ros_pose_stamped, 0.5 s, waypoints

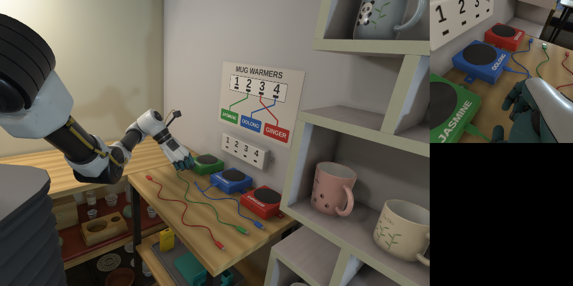R 561 -378 45, 36 -26 -90, -69 -72 -7, 14, tips 17 27 107, 17 67 108, 7 43 74, -10 40 66, -22 39 60. Base. Camera -296 -460 472, 94 -2 -35, 1 -100 8
pose: {position: {x: 0.5608, y: -0.3783, z: 0.0450}, orientation: {x: 0.899, y: -0.373, z: 0.222, w: 0.054}}
gripper: {position: 0.0138}
thumb: {thumb_x: 0.0174, thumb_y: 0.0266, thumb_z: 0.1066}
index: {index_x: 0.0174, index_y: 0.0674, index_z: 0.1080}
middle: {middle_x: 0.0066, middle_y: 0.0434, middle_z: 0.0744}
ring: {ring_x: -0.0098, ring_y: 0.0402, ring_z: 0.0662}
little: {little_x: -0.0216, little_y: 0.0387, little_z: 0.0598}
base: {forward: 0.0000, left: 0.0000, turn_left: 0.000}

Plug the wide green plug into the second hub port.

pose: {position: {x: 0.4760, y: -0.4345, z: 0.0423}, orientation: {x: 0.982, y: -0.153, z: 0.052, w: 0.097}}
gripper: {position: 0.0143}
thumb: {thumb_x: 0.0175, thumb_y: 0.0264, thumb_z: 0.1066}
index: {index_x: 0.0174, index_y: 0.0680, index_z: 0.1082}
middle: {middle_x: 0.0065, middle_y: 0.0431, middle_z: 0.0736}
ring: {ring_x: -0.0099, ring_y: 0.0400, ring_z: 0.0656}
little: {little_x: -0.0209, little_y: 0.0388, little_z: 0.0592}
base: {forward: 0.0001, left: -0.0001, turn_left: 0.000}
